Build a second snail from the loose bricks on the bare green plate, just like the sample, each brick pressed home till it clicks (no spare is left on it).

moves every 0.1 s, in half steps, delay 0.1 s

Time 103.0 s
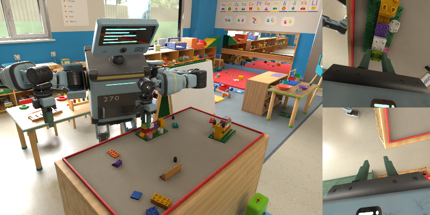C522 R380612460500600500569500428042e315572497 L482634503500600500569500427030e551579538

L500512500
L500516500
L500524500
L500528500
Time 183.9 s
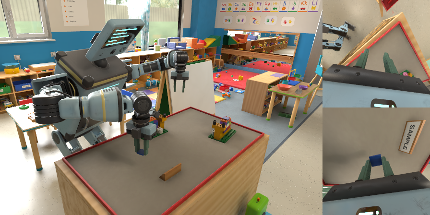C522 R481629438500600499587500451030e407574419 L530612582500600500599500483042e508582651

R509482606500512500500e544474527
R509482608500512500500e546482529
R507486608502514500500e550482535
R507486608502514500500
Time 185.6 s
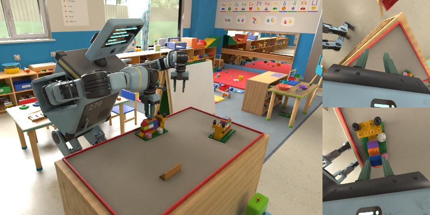C522 R486623507500600500569500427030e439562447 L530612582500600500599500483042e507581652

R496510502500504500500
R498508502
R500506500
R500506500
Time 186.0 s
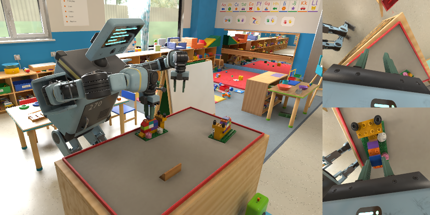C522 R486625508500600500567500426030e439563447 L530612582500600500599500483042e507581652

R500508500
R500510500
R500512500
R500516500
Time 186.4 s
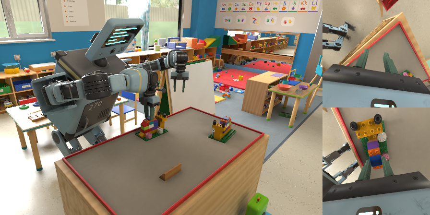C522 R486626508500600500567500426030e439564447 L530612582500600500599500483042e507581652

R500518500
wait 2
R500508500
R500502500500500500510
R500502500500500500508
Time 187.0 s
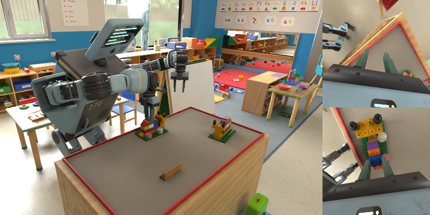C522 R486626508500600500567500426030e439564447 L530612582500600500599500483042e507581652

hold
hold
R500496500
R500486500
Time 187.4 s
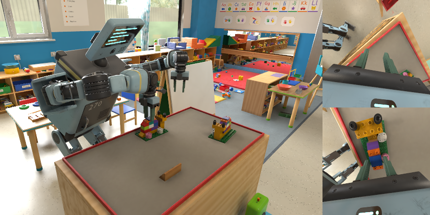C522 R486627508500600500567500426038e439564447 L530612582500600500599500483042e507581652

R500476500500502500500
R500480500
R500490500500500500475
hold
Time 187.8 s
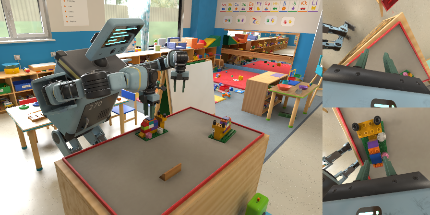C522 R486623508500600500567500426038e439562447 L530612582500600500599500483042e507581652

R500502500
R500508500
R500514500
R500518500
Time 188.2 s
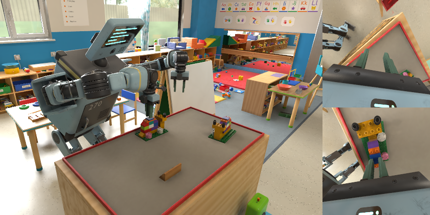C522 R486624508500600500567500426013e439563447 L530612582500600500599500483042e507581652

R500520500
R500520500
R500526500
hold
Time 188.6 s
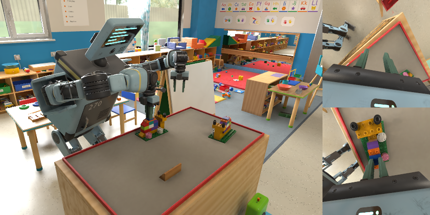C522 R486625508501600500567499426013e439564447 L530612582500600500599500483042e507581652

R500524500
R500512500
R500498500
R500496500
hold
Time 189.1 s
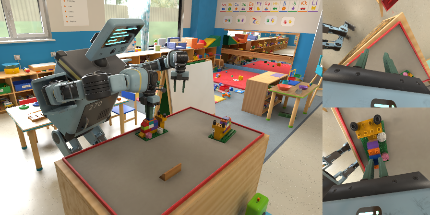C522 R486625508500600500567500426013e439564447 L530612582500600500599500483042e507582652

hold
R500498500
hold
hold
R496480494500500500540
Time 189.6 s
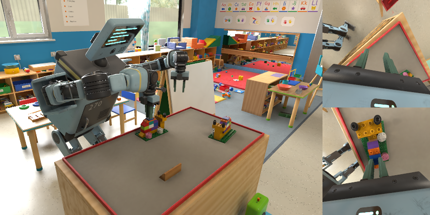C522 R486625508500600500567500426013e439564447 L530612582500600500599500483042e507581652

R491458487500500500540e484474493
R484442473500500500540e471464484
R478436465500500500527e464468476
R473436460
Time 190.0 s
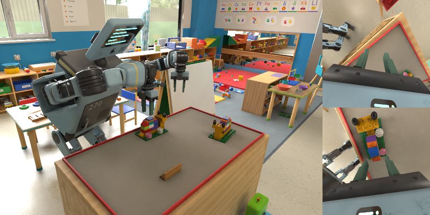C522 R483613502501600500567500426060e433557443 L530612582500600500599500483042e507581652

R475446459
R480460467
R485474477
R493488488
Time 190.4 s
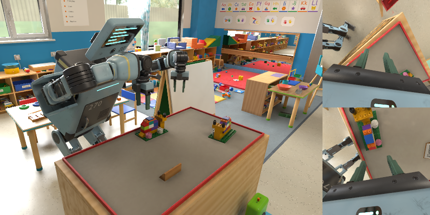C522 R479604496501600500567500426060e427554439 L530612582500600500599500483042e507581652

hold
R500500500
R500500500
hold
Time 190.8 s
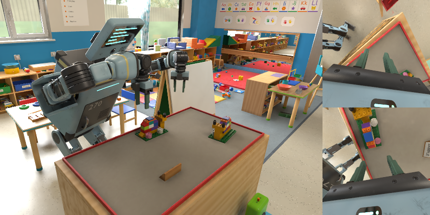C522 R478603495500600500567500426060e426554438 L530612582500600500599500483042e507581652

hold
hold
hold
hold
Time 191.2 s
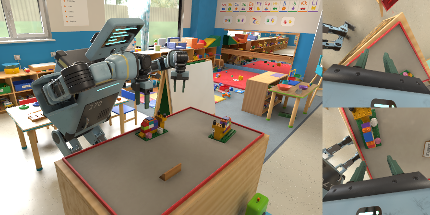C522 R478603495500600500567500426060e426554438 L530612582500600500599500483042e507581652

done
